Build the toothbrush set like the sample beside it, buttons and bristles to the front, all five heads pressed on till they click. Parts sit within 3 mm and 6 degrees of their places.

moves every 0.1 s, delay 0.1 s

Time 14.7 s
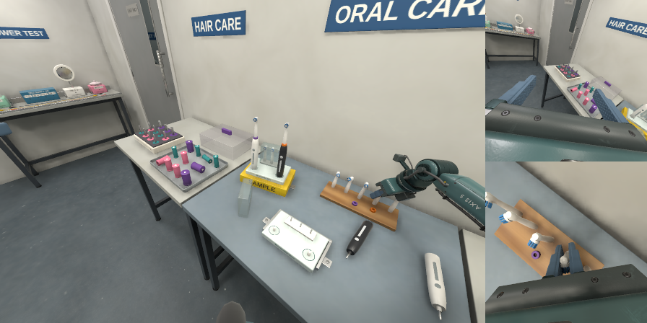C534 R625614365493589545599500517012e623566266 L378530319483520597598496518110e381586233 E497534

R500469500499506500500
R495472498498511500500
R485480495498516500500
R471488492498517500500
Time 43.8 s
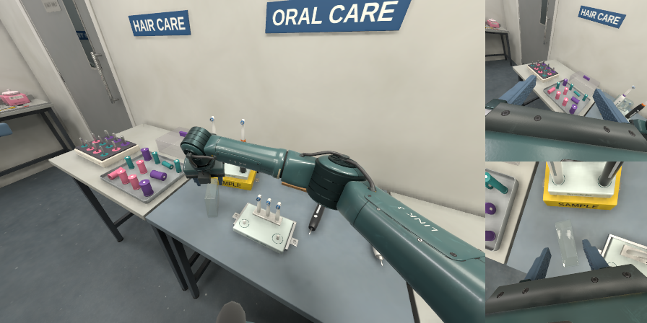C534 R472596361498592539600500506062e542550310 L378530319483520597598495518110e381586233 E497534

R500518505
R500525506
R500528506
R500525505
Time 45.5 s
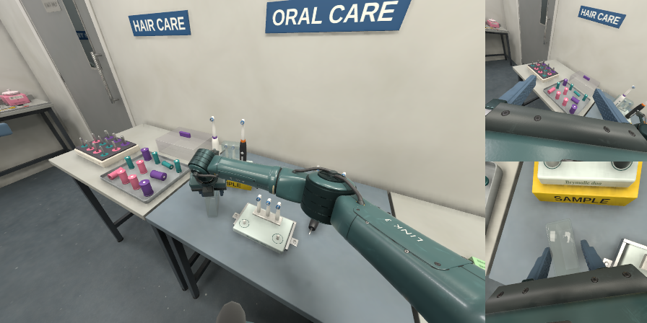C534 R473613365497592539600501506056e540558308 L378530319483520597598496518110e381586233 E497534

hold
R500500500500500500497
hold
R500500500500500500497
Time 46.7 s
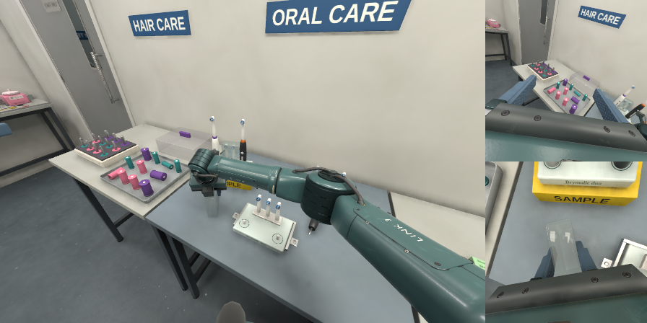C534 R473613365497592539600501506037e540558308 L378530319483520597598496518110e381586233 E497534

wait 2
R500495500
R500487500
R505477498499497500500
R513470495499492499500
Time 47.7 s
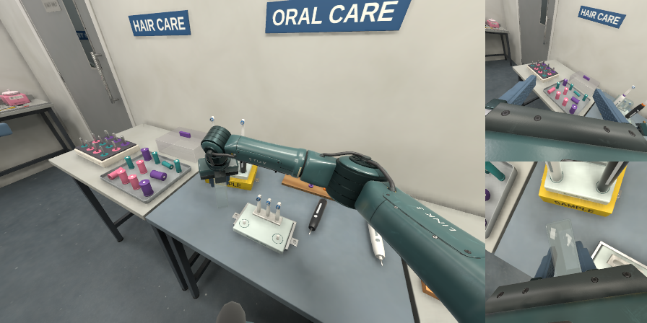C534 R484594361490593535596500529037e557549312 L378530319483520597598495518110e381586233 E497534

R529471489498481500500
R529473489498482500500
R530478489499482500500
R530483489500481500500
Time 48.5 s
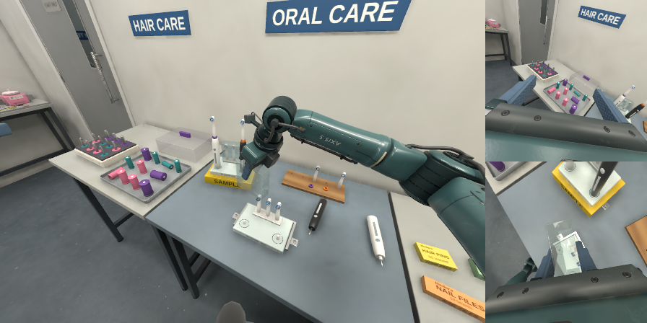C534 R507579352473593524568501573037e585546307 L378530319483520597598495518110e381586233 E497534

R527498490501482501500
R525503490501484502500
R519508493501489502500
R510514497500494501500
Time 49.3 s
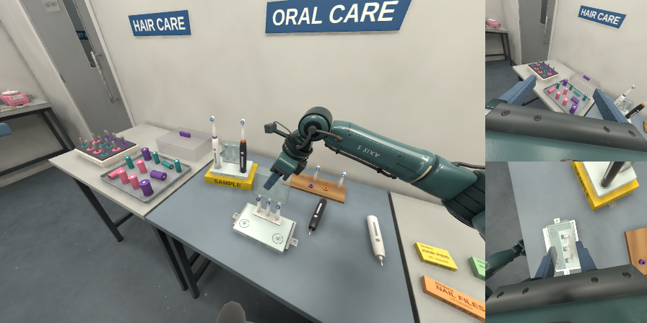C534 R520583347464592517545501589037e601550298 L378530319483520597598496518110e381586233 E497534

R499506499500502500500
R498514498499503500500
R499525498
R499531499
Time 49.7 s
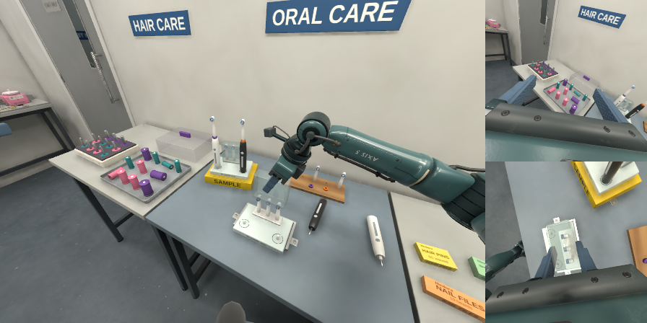C534 R520587347465592517548502588037e601551298 L378530319483520597598496518110e381586233 E497534

R500532499
R500528500
R501524501
R501519502
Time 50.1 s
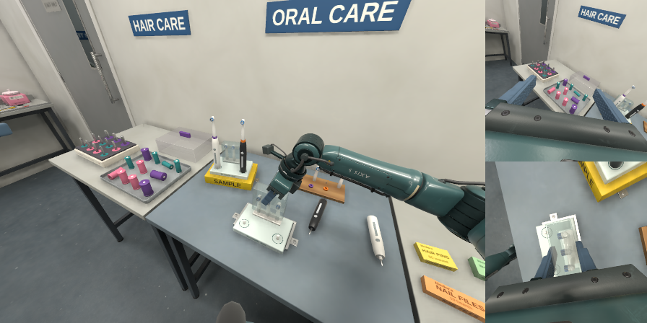C534 R520600346465592517548502588037e601557296 L378530319483520597598496518110e381586233 E497534

R500513502
R499510500
R500508500
R501507500
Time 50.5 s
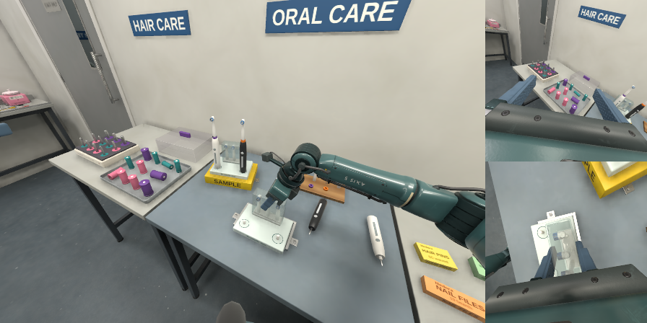C534 R520606347465592518548501588037e601560296 L378530319483520597598496518110e381586233 E497534

R500506499
hold
hold
R500501499499500500515
hold
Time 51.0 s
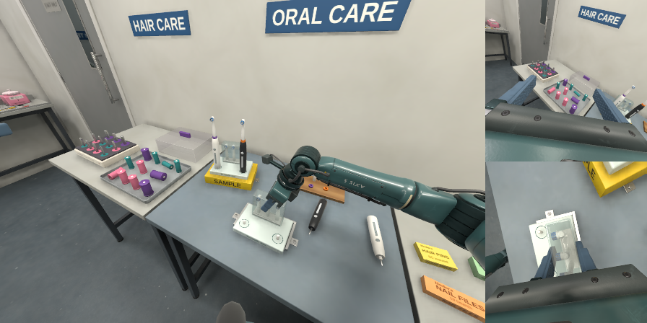C534 R520607347465592518548501588037e601560295 L378530319483520597598496518110e381586233 E497534

hold
hold
R500495501
R500485501
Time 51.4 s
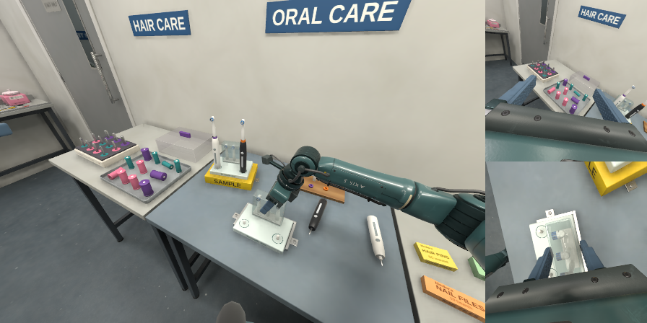C534 R520607347465592517548502588052e601560296 L378530319483520597598495518110e381586233 E497534

R502476501502499499500
R507471501504496496500
R512474501506492493500
R515483502508489491500
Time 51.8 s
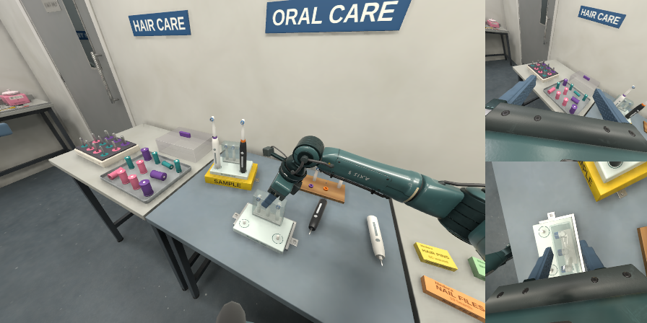C534 R522597347468593519544497590052e602555296 L378530319483520597598496518110e381586233 E497534

R518491503508487489500
R519494503508487489500
R519494503508487488500
R519494502508487488500
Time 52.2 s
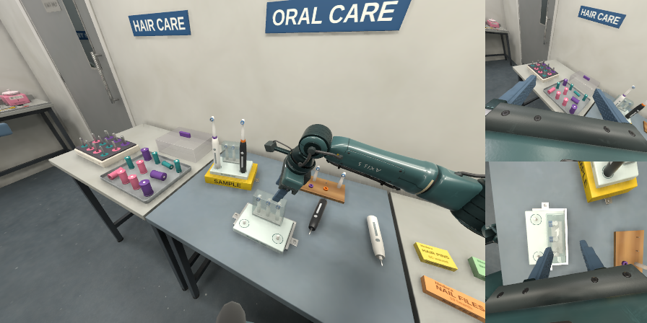C534 R529593348478594525525480595052e605551295 L378530319483520597598496518110e381586233 E497534

R518493503507487488500
R518494503506487487500
R519494503506487487500
R519494502506487487500
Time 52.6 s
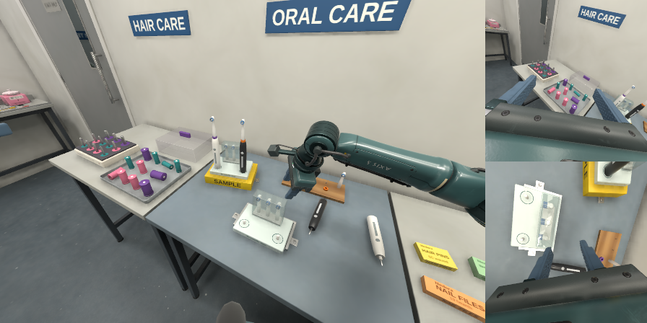C534 R537590349490594532501468595052e607547294 L378530319483520597598495518110e381586233 E497534

R518495502505487487500
R518499503504487486500
R519503503504487486500e505493496
R519508502504487486500
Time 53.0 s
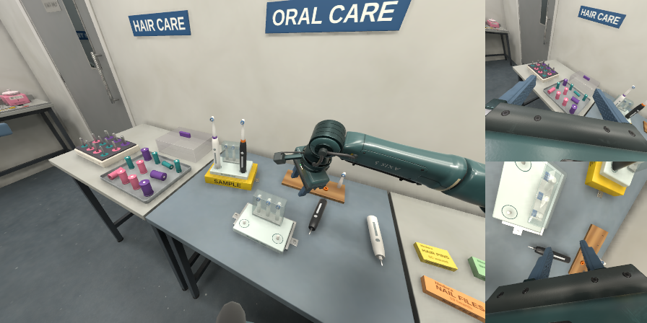C534 R545589350502592538475463590052e609545292 L378530319483520597598495518110e381586233 E497534

R519511502503488486500
R518513502502488485500
R518514503502488485500
R518514502502488485500
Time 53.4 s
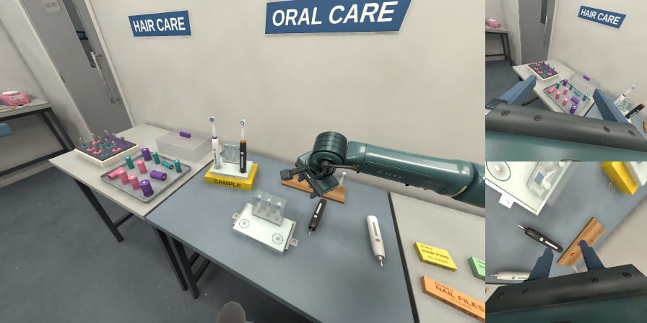C534 R553594351514589544451468581052e611545290 L378530319483520597598496518110e382586233 E497534

R519514502501488485500
R519514502500488485500
R518514502500489484500
R518514502500489484500
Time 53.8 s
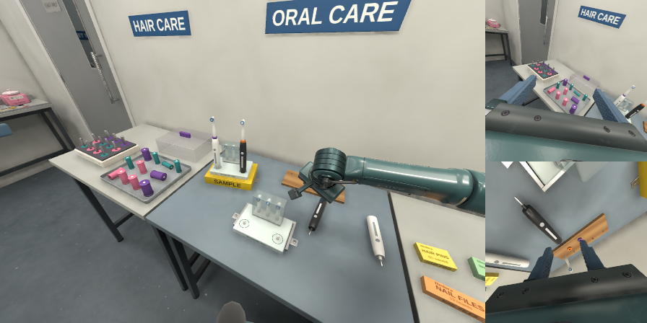C534 R561600352525584548432480570052e612546289 L378530319483520597598495518110e382586233 E497534

R517514502500489485500
R517515502499490486500
R513516502499493489500
R507518501500497494500
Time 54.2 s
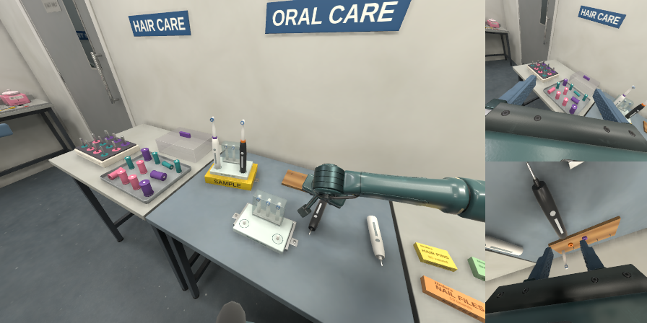C534 R569606353535578552419497559052e613547288 L378530319483520597598496518110e381586233 E497534

R502515500500499497500
R500508500
hold
hold
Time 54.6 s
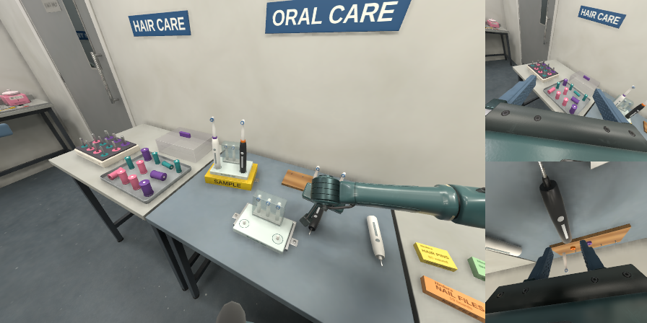C534 R570611353537576553418500557052e612549289 L378530319483520597598496518110e382586233 E497534

hold
R500508499500500501497
R500516498500501501500
R500524498
R499527500
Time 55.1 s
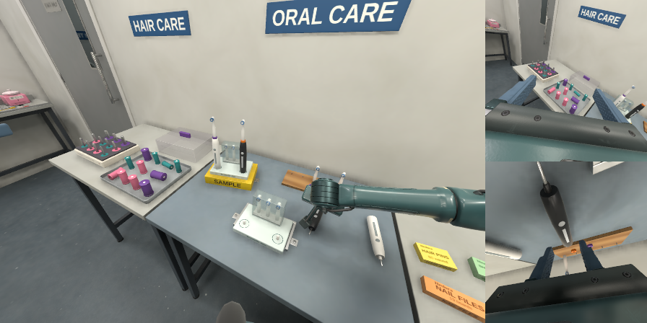C534 R570616353537577552419500558049e611551289 L378530319483520597598496518110e381586233 E497534

R499523500
R499516500
R500508500
hold
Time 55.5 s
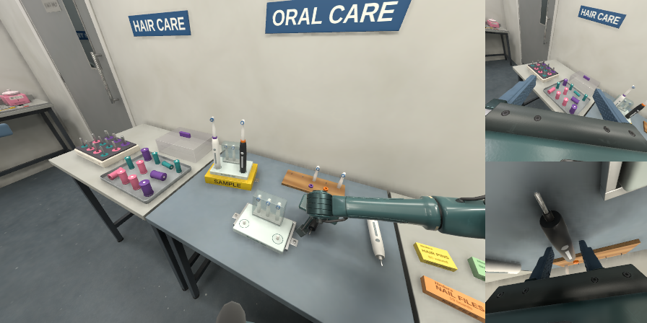C534 R570625353537577552419500558049e609555290 L378530319483520597598496518110e382586233 E497534

hold
R500500499500500500460
R500500499500500500460
R500500500500500500460
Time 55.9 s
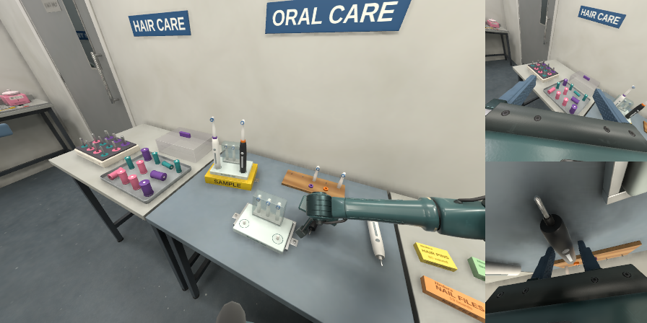C534 R570625353537577552419500558036e610555290 L378530319483520597598496518110e382586233 E497534

R500500500500500500464
hold
hold
R500499500
R500491500
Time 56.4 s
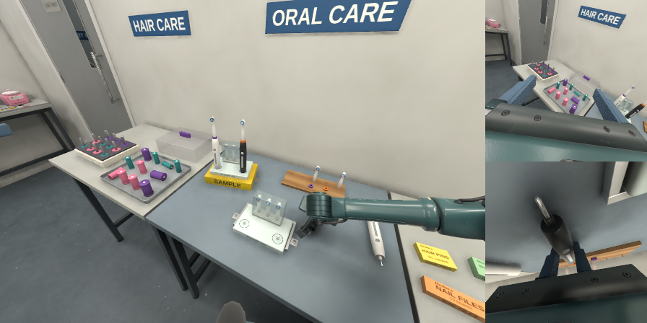C534 R570625353537577552419500558027e610555290 L378530319483520597598496518110e382586233 E497534

R500481500
R500474498502503502500
R498473494504507505500
R497479491506511507500
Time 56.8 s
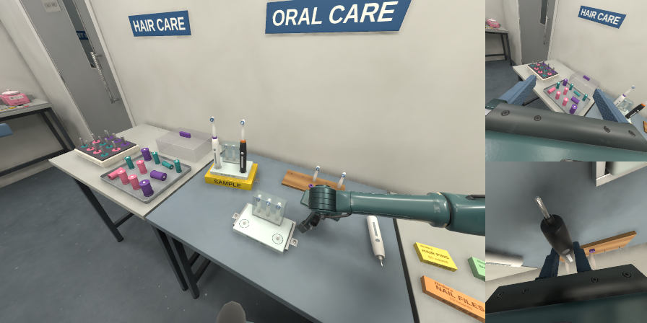C534 R569615352537577553421495562027e612551289 L378530319483520597598496518110e381586233 E497534

R497486489507514508500e503497498
R496491487507515509500
R496491487508515509500
R496492487508515509500
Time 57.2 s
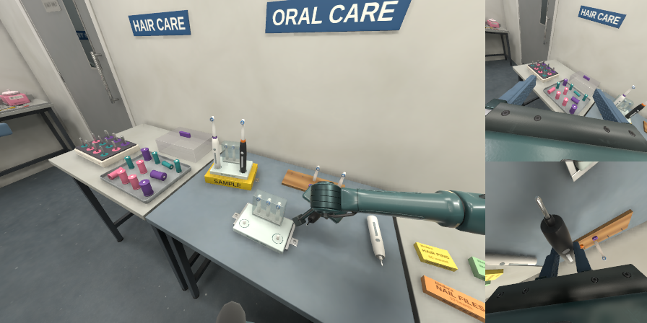C534 R568610346538576553438479575027e613551288 L378530319483520597598495518110e381586233 E497534

R496491488508515509500
R496491487508515509500
R496491487508515510500
R496492487508515510500
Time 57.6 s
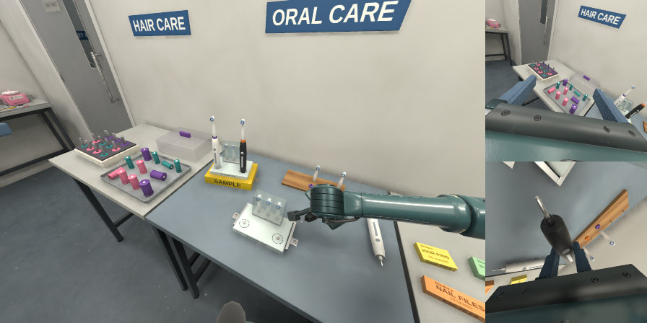C534 R566606341540575553460462583027e613553287 L378530319483520597598496518110e381586233 E497534

R496491488508514509500
R496492488508514509500
R495493489508515509500
R494494490509515509500e496502504
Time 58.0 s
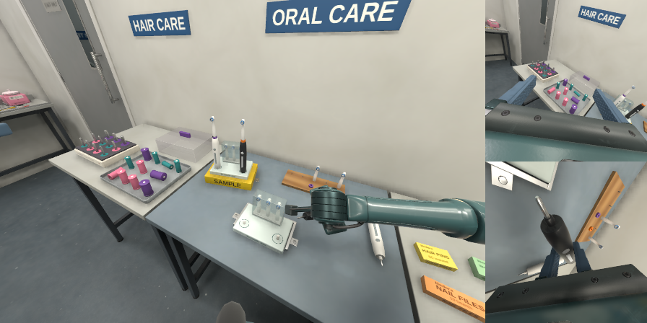C534 R564603336541574554485448584027e613554286 L378530319483520597598496518110e381586233 E497534

R493496491509514509500e495495507
R492497493508514510500e494490509
R492498494508514510500e492489510
R492498495509514509500e491489511
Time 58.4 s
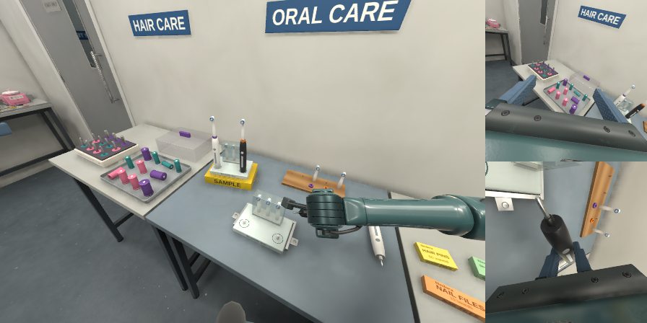C534 R561601332542573554510437577027e611551290 L378530319483520597598495518110e381586233 E497534

R492499495509514509500e490490511
R491499494509514510500e489489511
R491498494509514510500e489488511
R492498494509514510500e487487511
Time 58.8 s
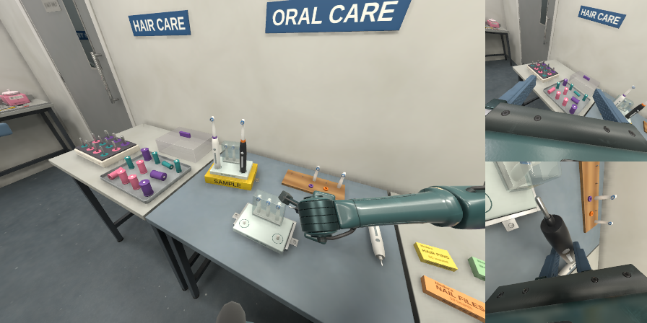C534 R557601330544571555534430563027e606547295 L378530319483520597598496518110e381586233 E497534

R492499495509514510500e489488510
R492499495508514510500e487488510
R492499495509514510500e486489510
R491499494509514509500e484487512
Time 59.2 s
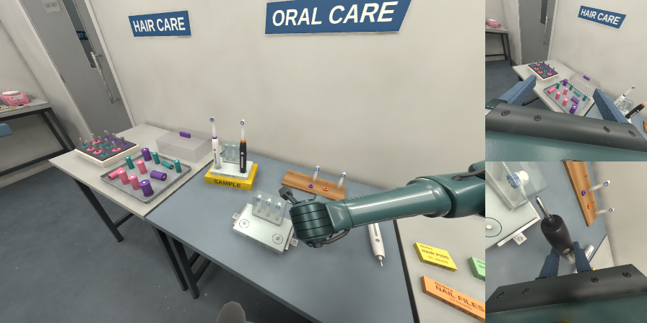C534 R554601328545570555556430544027e601542299 L378530319483520597598496518110e382586233 E497534

R491499494509514509500e484486511
R491498495509514510500e484487509
R492498495510514510500e484486509 Le500500500
R491498495510514510500e482486509
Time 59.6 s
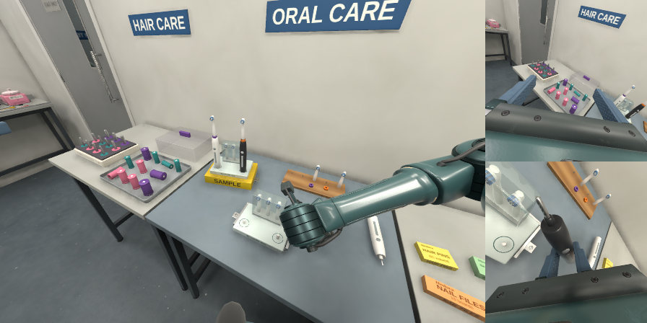C534 R550599325546569555572434521027e594535303 L378529319483520597598495518110e381585233 E497534

R490498496509514510500e480484509
R490499497509514510500e480484508
R489497499510514510500e479484507
R488496500510513510500e480487506
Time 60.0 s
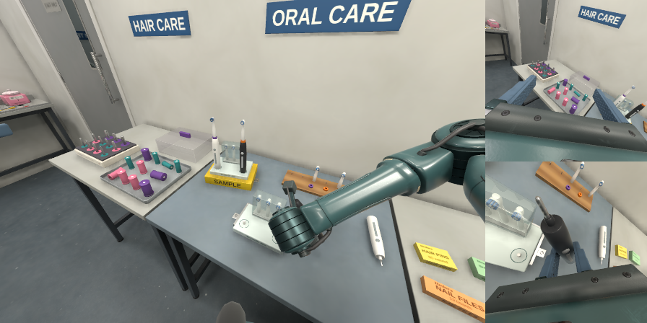C534 R545599324548568556583445496027e585529307 L378530319483520597598496518110e381586233 E497534

R487495501510513510500e481490505
R487495501510513510500e480491504
R487495502510513510500e482490504
R487495502510513510500e480490503
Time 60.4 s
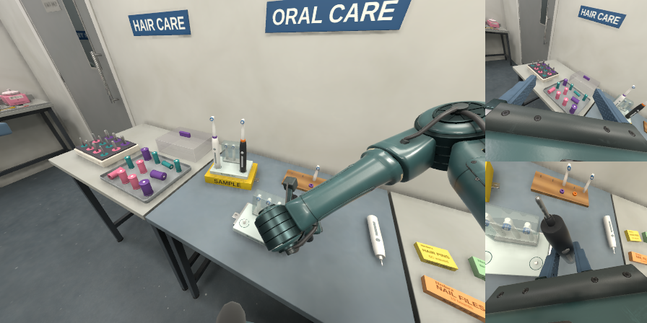C534 R540597325549567556587460472027e577525308 L378530319483520597598495518110e381586233 E497534

R487496502510513509500e480489503
R487496502510513509500e480491502
R487495502510513510500e485496502
R487495502510513511500e489501502
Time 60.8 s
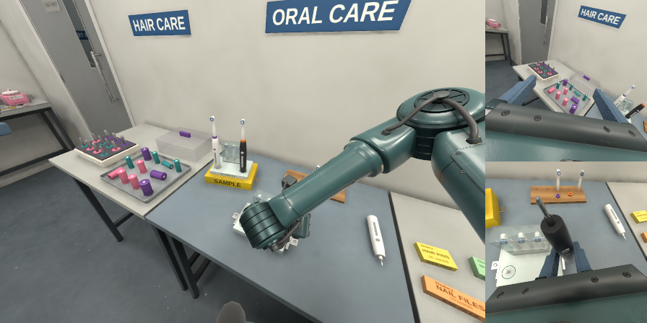C534 R534595326550565556584478450027e569521309 L378530319483520597598495518110e381586233 E497534

R487496501510513510500e486499502
R488499501510512509500e482496501
R489503502509510508500e483500501
R493511501505506505500
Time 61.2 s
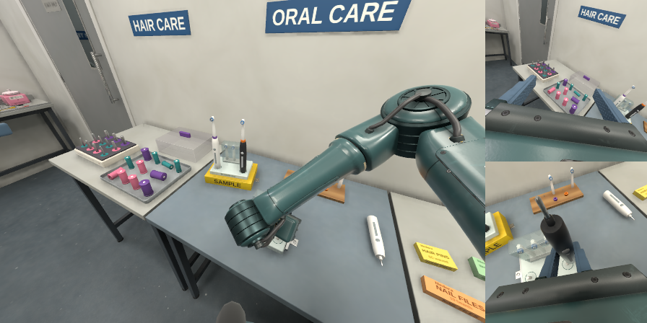C534 R529595326551564557576496436027e565521310 L378530319483520597598496518110e381586233 E497534

R497516500502502502500
R500512500
R500504500
hold
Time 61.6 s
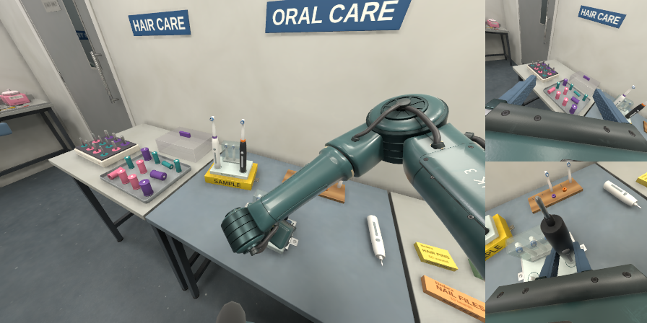C534 R528599326551564557574500433027e561524311 L378530319483520597598496518110e381586233 E497534

hold
R500501500500501500500
R499503500500502501500
R499504500500503501500
R499504500
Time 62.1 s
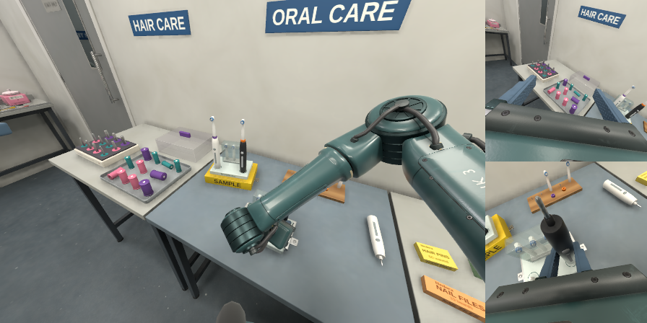C534 R528600326552565556573501431027e561525311 L378530319483520597598496518110e381586233 E497534

R499505500
R499506500500500500500
R500507500
R500508500
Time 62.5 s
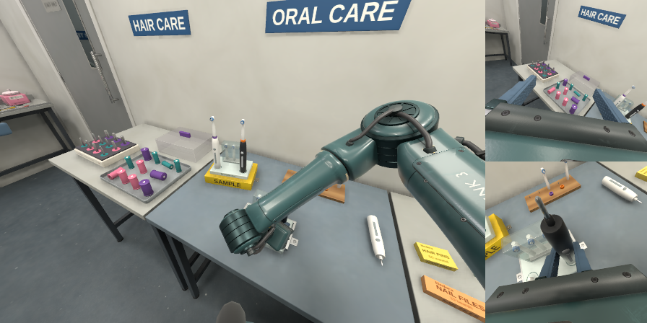C534 R528603326553565555572501430027e560527312 L378530319483520597598496518110e381586233 E497534

R500508500
R500507500
R500504500
hold
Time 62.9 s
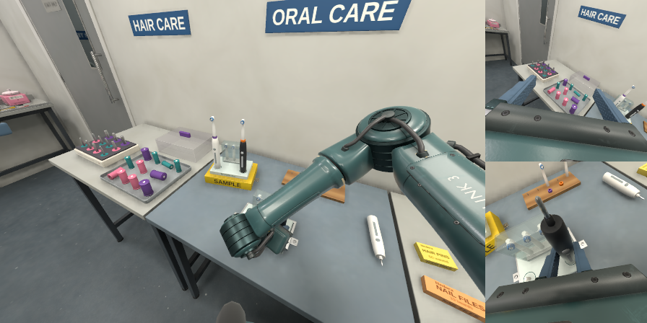C534 R528606326553564555572501430027e559529312 L378530319483520597598496518110e381586233 E497534

hold
R500502500500500501523
hold
hold
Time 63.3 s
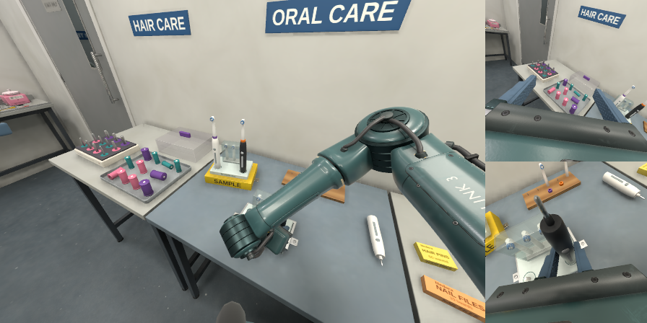C534 R528606326553565555572501430033e559529312 L378530319483520597598496518110e381586233 E497534

hold
hold
hold
R499499499
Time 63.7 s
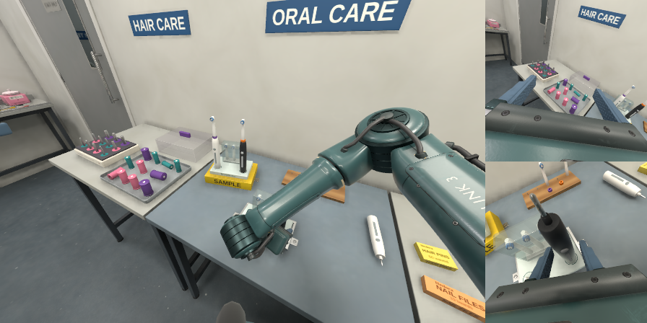C534 R528606326552565555572501430050e559529312 L378530319483520597598495518110e381586233 E497534

R495494495
R490487490499500499500
R486478486498497498500
R486471486496494496500e486473495
